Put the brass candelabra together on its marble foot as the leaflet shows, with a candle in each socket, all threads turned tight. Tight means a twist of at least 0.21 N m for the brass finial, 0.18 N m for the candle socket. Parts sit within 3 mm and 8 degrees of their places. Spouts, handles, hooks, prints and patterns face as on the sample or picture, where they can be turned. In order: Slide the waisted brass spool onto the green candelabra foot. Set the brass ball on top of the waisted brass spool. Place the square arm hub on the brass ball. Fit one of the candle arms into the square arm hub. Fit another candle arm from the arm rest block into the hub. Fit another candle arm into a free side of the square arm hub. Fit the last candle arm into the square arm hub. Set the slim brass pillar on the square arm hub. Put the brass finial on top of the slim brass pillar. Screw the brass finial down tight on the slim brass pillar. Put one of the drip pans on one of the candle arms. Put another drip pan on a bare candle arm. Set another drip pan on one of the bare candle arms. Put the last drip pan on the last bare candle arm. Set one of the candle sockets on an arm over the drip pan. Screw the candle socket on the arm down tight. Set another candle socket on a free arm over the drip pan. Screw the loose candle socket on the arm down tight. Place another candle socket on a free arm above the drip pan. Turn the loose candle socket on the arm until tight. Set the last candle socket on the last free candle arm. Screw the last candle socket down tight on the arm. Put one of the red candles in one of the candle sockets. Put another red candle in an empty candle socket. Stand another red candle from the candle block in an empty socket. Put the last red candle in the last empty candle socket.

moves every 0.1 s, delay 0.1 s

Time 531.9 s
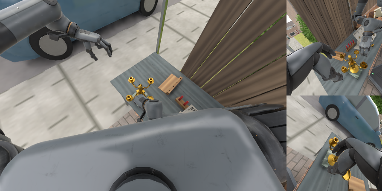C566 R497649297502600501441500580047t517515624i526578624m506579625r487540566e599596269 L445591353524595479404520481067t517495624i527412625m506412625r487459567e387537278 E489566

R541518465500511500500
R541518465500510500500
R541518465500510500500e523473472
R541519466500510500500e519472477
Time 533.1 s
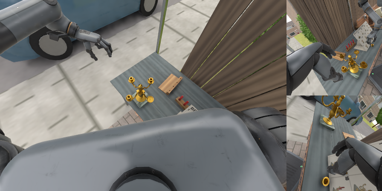C566 R550674253500600500484500599047t517515624i526578624m506579625r487540566e621568236 L445591352524595479404520481067t517495624i527412625m506412625r487459567e387537278 E489566

R526525478500510500500
R517521485500508500500
R508513493500505500500
hold
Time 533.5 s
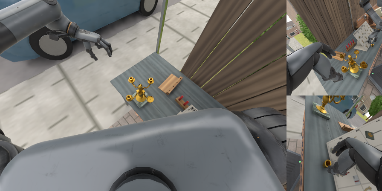C566 R560684244499600501498499600047t517515624i526578624m506579625r487540566e619570232 L445590353524595479404520481067t517495624i527412625m506412625r487459567e387537278 E489566

hold
hold
R500507500
R500515500499500500500
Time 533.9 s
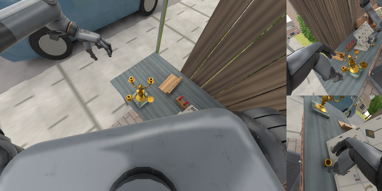C566 R560684244500600500499500600047t517515624i526578624m506579625r487540566e619571231 L445591352524595479404520481067t517495624i527412625m506412625r487459567e387537278 E489566

R500519500
R500520500
R500519501500501500500
R500515500
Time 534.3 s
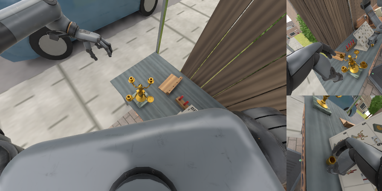C566 R560693244500600500499500600047t517515624i526578624m506579625r487540566e616576231 L445590352524595479404520481067t517495624i527412625m506412625r487459567e387537278 E489566

R500509500
R500503500
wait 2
Rt500505500i500495500m500495500
hold
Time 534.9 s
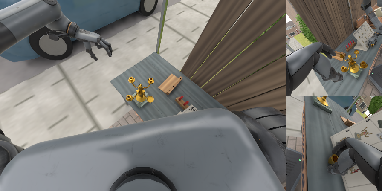C566 R560696244500600499500501600047t517515624i526578624m506579625r487540566e615579230 L445591352524595479404520481067t517495624i527412625m506412625r487459567e387537278 E489566

Ri500495500m500495500
Rt500504500i500496500m500495500
Rt500504500i500496500m500495500
Rt500504500i500496500m500495500
